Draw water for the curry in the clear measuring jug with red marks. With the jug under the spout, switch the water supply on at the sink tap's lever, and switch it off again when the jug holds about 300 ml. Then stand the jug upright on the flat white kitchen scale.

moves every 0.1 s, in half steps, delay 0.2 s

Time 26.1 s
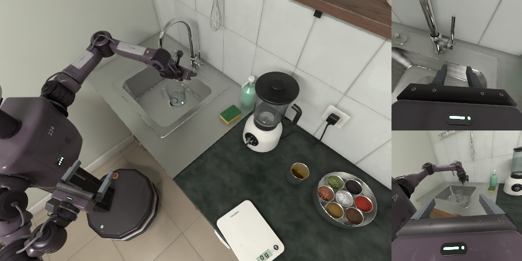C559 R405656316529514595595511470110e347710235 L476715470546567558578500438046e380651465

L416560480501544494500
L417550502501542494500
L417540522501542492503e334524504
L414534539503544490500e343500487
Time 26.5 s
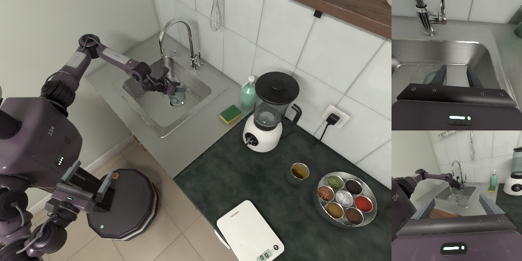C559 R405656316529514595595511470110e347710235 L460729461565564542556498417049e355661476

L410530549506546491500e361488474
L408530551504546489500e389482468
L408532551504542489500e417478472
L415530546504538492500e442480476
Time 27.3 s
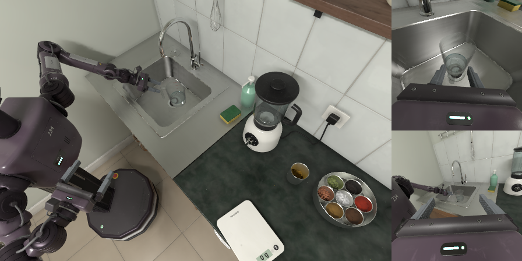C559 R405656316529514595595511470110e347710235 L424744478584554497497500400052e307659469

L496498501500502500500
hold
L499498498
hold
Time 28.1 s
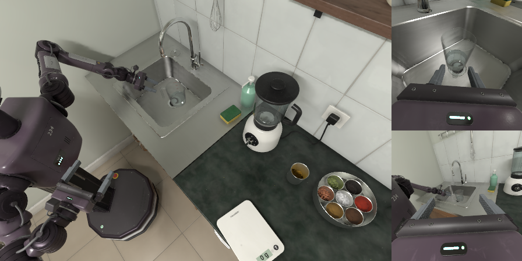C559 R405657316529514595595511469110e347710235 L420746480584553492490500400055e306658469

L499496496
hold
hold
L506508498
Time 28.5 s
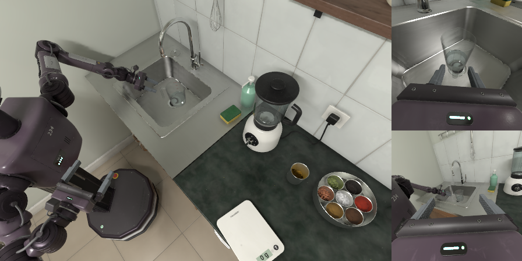C559 R405657316529514595595511470110e347710235 L420746480584553492490500400055e306658469

L516520498502500499497
L529534496
L536544498
L539546496
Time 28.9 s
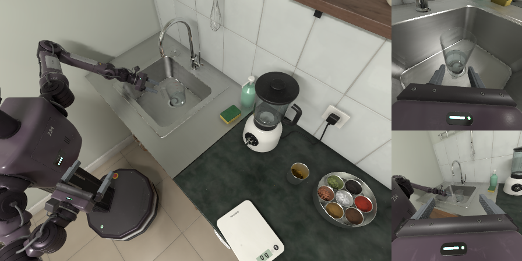C559 R405656316529514595595511469110e347710235 L422748480585553492490500400055e309659470

L538544497500500500497
L528534497e565506517
L518524497e557496513
L508512497
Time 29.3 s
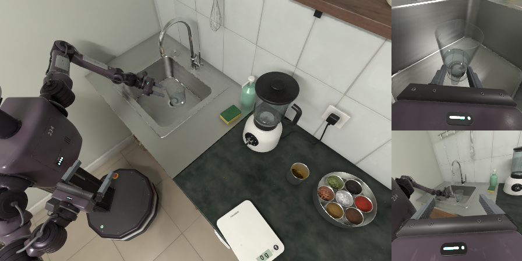C559 R405657316529514595595511469110e347710235 L431758479585553492490500400049e322665475

hold
hold
L496498498500502500460
L499498498500502500460
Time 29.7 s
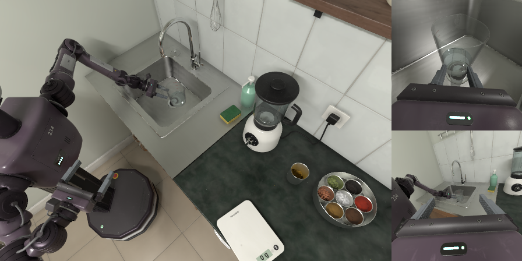C559 R405657316529514595595511469110e347710235 L434762479585553492490500400049e330664476

L499498498500500500460
hold
hold
L499498498500500500460
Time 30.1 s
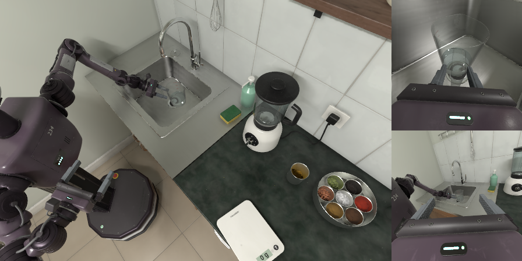C559 R405657316529514595595511470110e347710235 L434762479584553491490500401049e330664476

hold
hold
hold
hold
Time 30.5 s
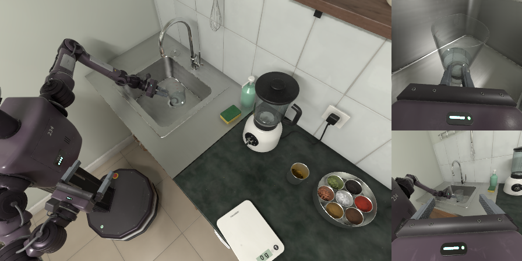C559 R405656316529514595595511470110e347710235 L434762479585553491490500401022e330664476

hold
hold
L500482497e493490500
L501460494e479482498
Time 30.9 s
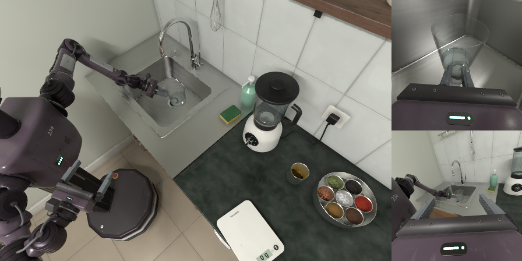C559 R405657316529514595595511470110e347710235 L434762479584553491490500401022e330664476

L506428488
L506402478501502494500
L509386468501504494500
L512382459499506496500e446480480
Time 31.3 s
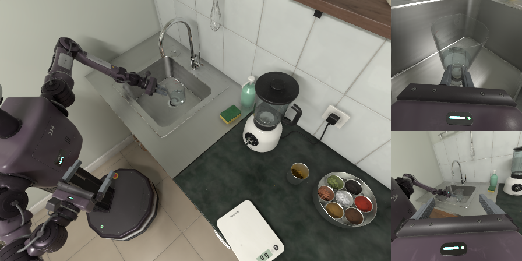C559 R405657317529514595595511469110e347710235 L434755478583555491490499401022e325661475

Re500500500 L514382452499508496500e454488482
L514386445499510496500e465488483
L517392435499510496500e474490489
L521398427499510496500e486496495
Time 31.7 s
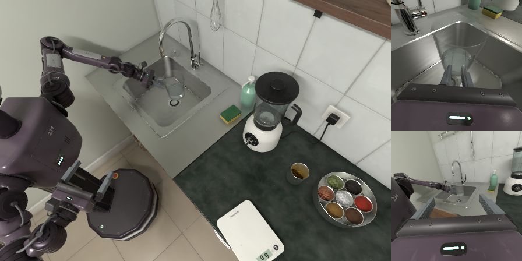C559 R405656316529514595595511470110e347710235 L436731470583555488485500401022e312655471

L527412415500510493500e507502502
L533434403499510496500e527510513
L540456393499510496500
L544476388499508496500
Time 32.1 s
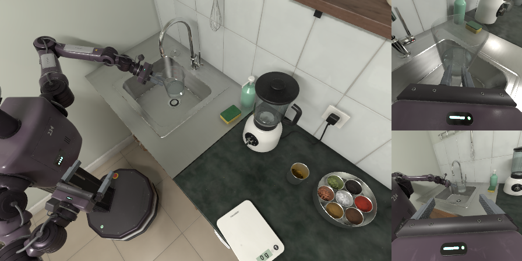C559 R405657316529514595595511470110e347710235 L440710454582554482478500402022e310654470

L544488388498508497500
L544492388498508497500
L544494388498508497500
L543494386499510496500
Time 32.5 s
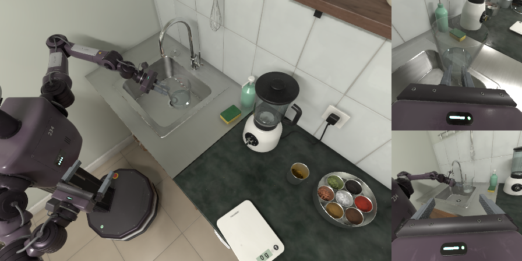C559 R405657316529514595595511469110e347710235 L450705430581554477472500404022e324656475

L544494388499510496500
L544494388499508498500
L544492388499508498500e623516474
L543494386498508497500
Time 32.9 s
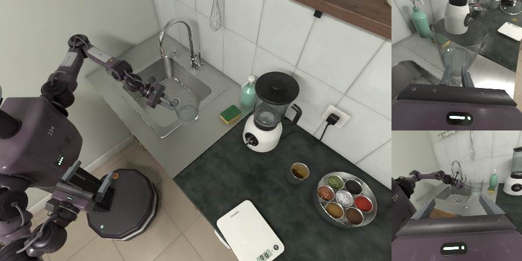C559 R405657316529514595595511469110e347710235 L460705406579554472466500406022e349661476

L542494389499508496500
L542494389498508497500
L543492391498508497500
L542492389499508498500e594508428
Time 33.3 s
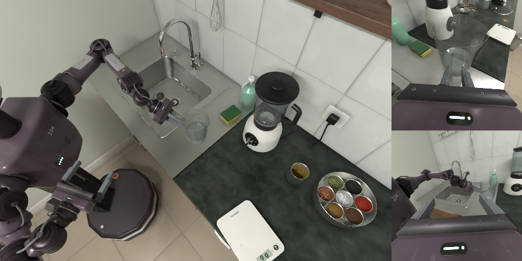C559 R405657316529514595595511469110e347710235 L471705381578554467461500408022e376664468

L543494391500508497500e586500421
L543494391499508496500
L542494392498508497500
L543492393498508497500
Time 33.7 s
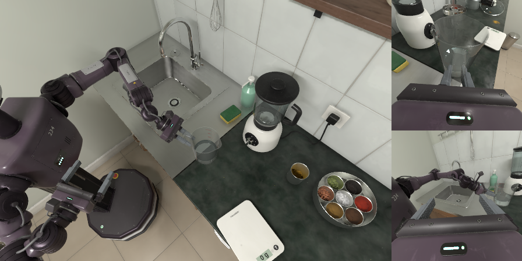C559 R405657316529514595595511469110e347710235 L481705356575554463456500410022e397666452

L543494393498506497500
L545494392498506497500
L545492392498508497500
L544492395499508496500
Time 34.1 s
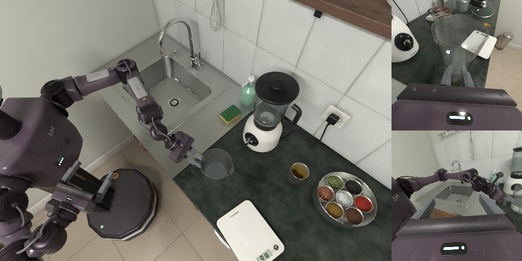C559 R405657316529514595595511469110e347710235 L491705331573554459451500413022e410667431

L544494395499508496500
L544496398498506497500
L541500407498504497500
L535506419498504497500
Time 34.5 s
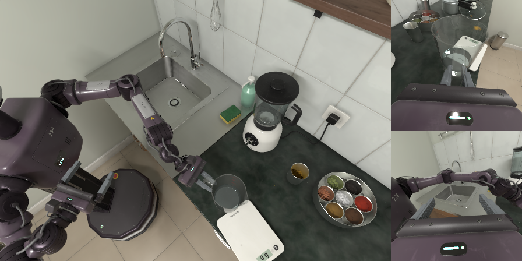C559 R405657316529514595595511469110e347710235 L501705306571554454446500416022e416666406

L527506443
L517504465
L509500488
hold
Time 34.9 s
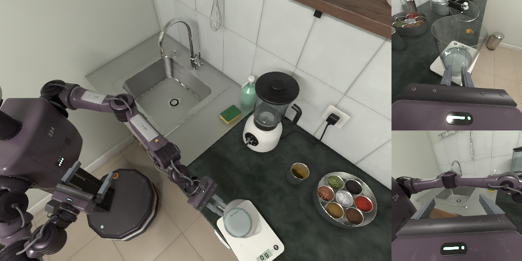C559 R405657316529513595595511469110e347710235 L508707286569555452443500418022e413665380

hold
hold
L497494502498500497500
hold
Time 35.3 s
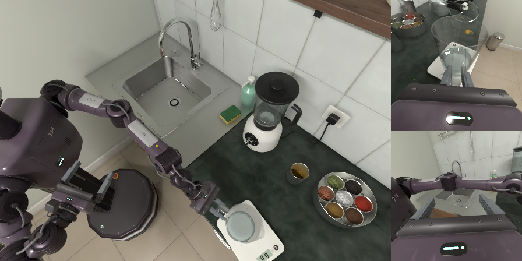C559 R405657316529514595595511470110e347710235 L510708284569554452443500418022e411666375

L498498504
L506506508498500497500
L510514510
L506520508
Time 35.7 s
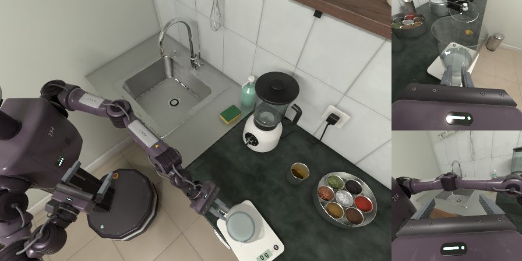C559 R405657316529513595595511469110e347710235 L510708284569554452443500418022e411666375

L500522507
L496520505
L495512504
hold
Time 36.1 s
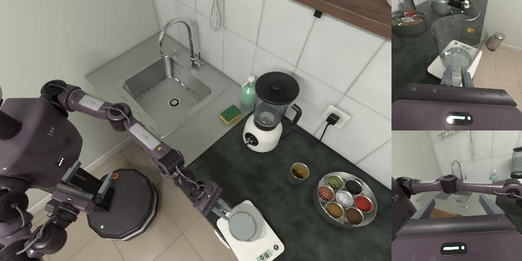C559 R405657316529513595595511470110e347710235 L512713285570553452443500418022e410668373

hold
hold
L494504505501500502533
hold
